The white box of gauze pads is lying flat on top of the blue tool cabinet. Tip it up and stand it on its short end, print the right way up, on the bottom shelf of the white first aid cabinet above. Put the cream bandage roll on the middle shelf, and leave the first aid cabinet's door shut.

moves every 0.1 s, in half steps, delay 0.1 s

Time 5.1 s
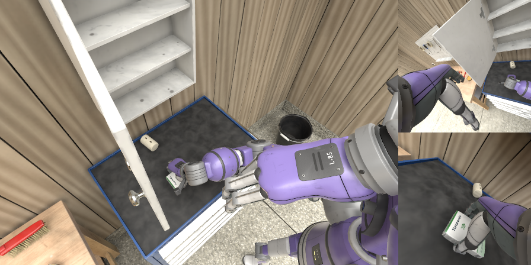C556 R476732354499600500435500576070t515505624i521589626m504589625r487588622e558704369 L525583284500600500600500493096t515512623i521394624m504394625r487393622e556582224

Ri500493500m501496500r500498500
Ri500492500m501494499
Rt500513499r500497500
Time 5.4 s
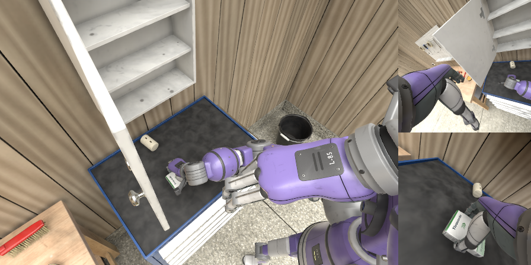C556 R476732354499600500435500576067t516507625i521589625m504589625r487588622e558704369 L525583284500600500600500493096t515512623i521394624m504394625r487393622e556582224

hold
Rm500496500
R500496500
R500488500
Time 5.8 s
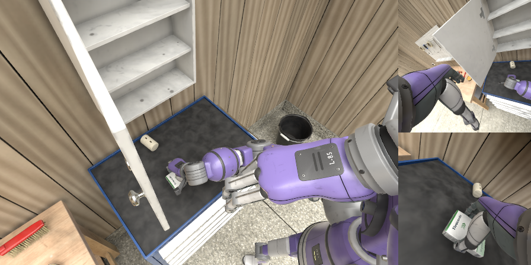C556 R476732354499600500435500576067t516507624i521589625m504588625r487588622e558704369 L525583284500600500600500493096t515512623i521394624m504394625r487393622e556582224

R500472500
R499456503500502504500e490484510
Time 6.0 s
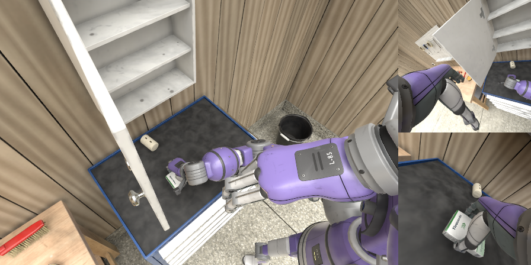C556 R476731354499600500435500576067t516507624i521589625m504589625r487588622e557704369 L525583284500600500600500493096t515512623i521394624m504394625r487393622e556582224

R494446510501506513500
R488442516499510523500
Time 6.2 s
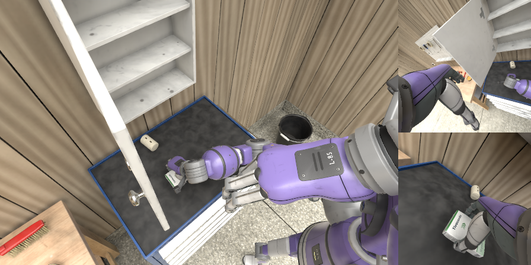C556 R476726354498600500435499576067t516507624i521589625m504589625r487588622e556702370 L525583283500600500600500493096t515512623i521394624m504394625r487393622e556582224

R483446523498514533500
R482452529498518542500
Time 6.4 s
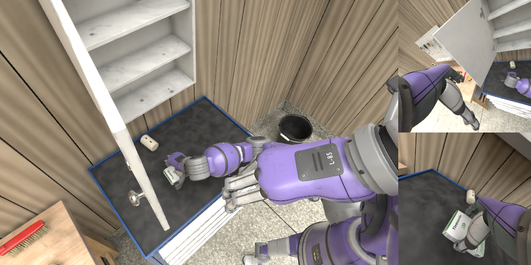C556 R474720356489599500438494578067t516507624i521589625m504589625r487588622e556701371 L525583283500600500600500493096t515512623i521394624m504394625r487393622e556582224

R481456531501522547500
R481454531499524548500
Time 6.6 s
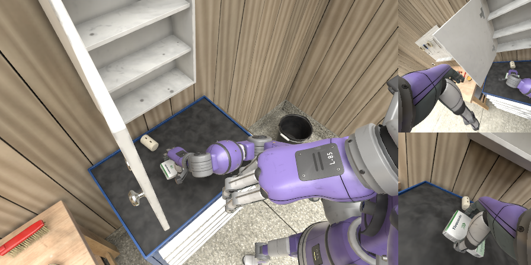C556 R472714359474597500445485582067t516507624i521589625m504589625r487588622e559701373 L525583283500600500600500493096t515512623i521394624m504394625r487393622e556582224

R482452529500526550500
R487452526501526547500e511508499
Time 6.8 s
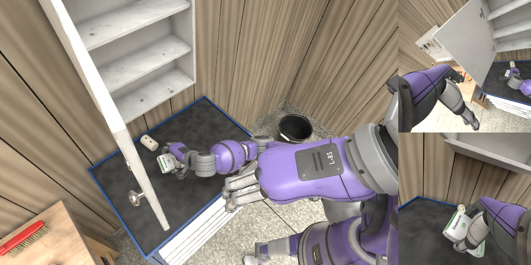C556 R469709362457590503456476587067t516507624i521589625m504589625r487588622e561703373 L525583284500600500600500493096t515512623i521394624m504394625r487393622e556582224

R491448525501528547500
R494442526501528547500
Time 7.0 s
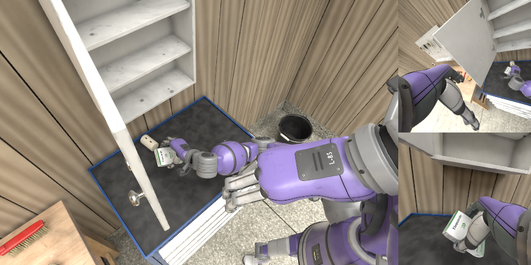C556 R466701366438578510474468591067t516507624i521589625m504589625r487588622e562704372 L525583283500600500600500493096t515512623i521394624m504394625r487393622e556582224

R497440523500528546500
R500436521500530546500t499513500
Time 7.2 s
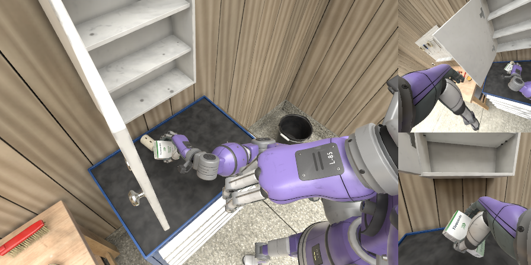C556 R465696369429569515486465593067t516507624i521589625m504589625r487588622e562705371 L525583284500600500600500493096t515512623i521394624m504394625r487393622e556582224

R504432520500532546500e478502480
R507426521500534546500e470496480
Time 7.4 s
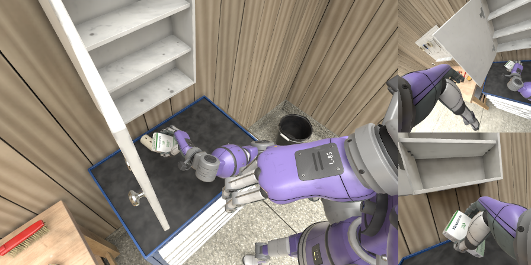C556 R465689371421556523502465593067t516507624i521589625m504589625r487588622e561706369 L525583284500600500600500493096t515512623i521394624m504394625r487393622e556582224

R507424521500532541500e466492476
R510416522498534542500e458486473
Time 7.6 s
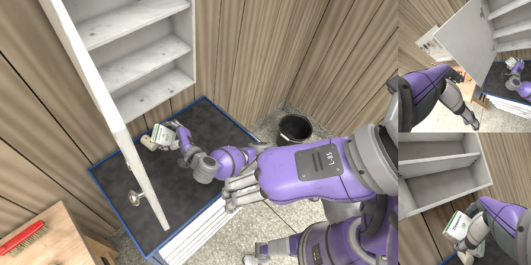C556 R466681374416542534520467592067t515507625i521589625m504588625r487588622e558706367 L525583283500600500600500493096t515512623i521394624m504394625r487393622e556582224

R511416524498536542500e453478473
R508416523497536540500e446480461
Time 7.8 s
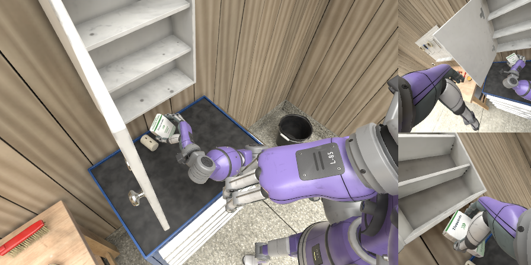C556 R467668378416526547541474587067t515507625i521589625m504588625r487588622e551703363 L525583284500600500600500493096t515512623i521394624m504394625r487393622e556582224

R505416525496536539500e441484439
R506422527496536534500e441478435
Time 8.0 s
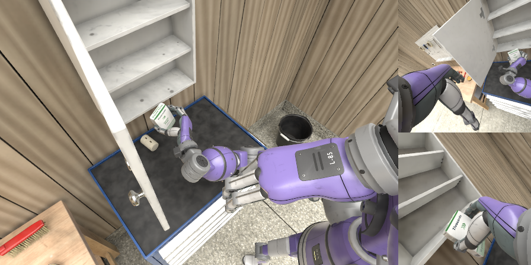C556 R468661380418516556552480583067t515507625i521589625m504588625r487588622e548702360 L525583284500600500600500493096t515512623i521394624m504394625r487393622e557582224

R505428525496532530500e446468441
R502442520497526523500e456464458
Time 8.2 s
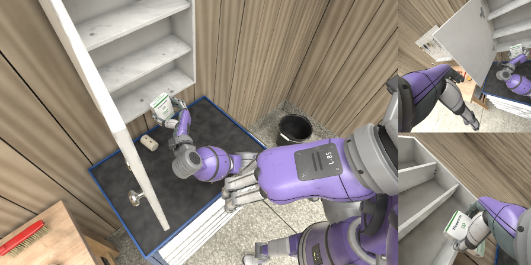C556 R469652383425507566565489575067t515507625i521589625m504588625r487588622e541700353 L525583283500600500600500493096t515512623i521394624m504394625r487393622e556582224

R501466513496516514500
R500484509498508508500
